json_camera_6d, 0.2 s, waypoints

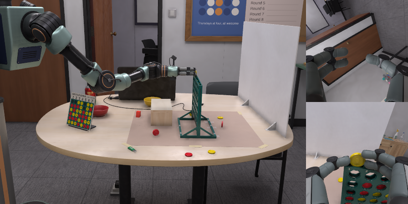R 221 -154 1610, 100 3 -2, -2 6 -100, 22, tips 0 -21 130, 12 16 130, -12 21 131. L -723 -505 2024, -2 15 99, -47 87 -14, 32, tips 0 25 130, 12 -24 131, -12 -24 131. Base. Camera 570, 0 -96 -28
{"right": {"position": [0.221, -0.154, 1.610], "rotation": [0.025, -0.998, -0.062, -0.024, 0.061, -0.998], "gripper": 0.022, "thumb": [0.000, -0.021, 0.130], "index": [0.012, 0.016, 0.130], "middle": [-0.012, 0.021, 0.131]}, "left": {"position": [-0.723, -0.505, 2.024], "rotation": [0.884, 0.465, -0.049, -0.467, 0.873, -0.140], "gripper": 0.032, "thumb": [0.000, 0.025, 0.130], "index": [0.012, -0.024, 0.131], "middle": [-0.012, -0.024, 0.131]}, "base": [0.000, 0.000, 0.000]}

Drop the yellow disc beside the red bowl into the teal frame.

{"right": {"position": [0.221, -0.156, 1.610], "rotation": [0.025, -0.998, -0.062, -0.024, 0.061, -0.998], "gripper": 0.020, "thumb": [0.000, -0.021, 0.129], "index": [0.012, 0.015, 0.130], "middle": [-0.012, 0.020, 0.131]}, "left": {"position": [-0.723, -0.505, 2.024], "rotation": [0.884, 0.465, -0.050, -0.467, 0.873, -0.140], "gripper": 0.032, "thumb": [0.000, 0.026, 0.129], "index": [0.012, -0.023, 0.131], "middle": [-0.012, -0.024, 0.131]}, "base": [0.000, 0.000, 0.000]}
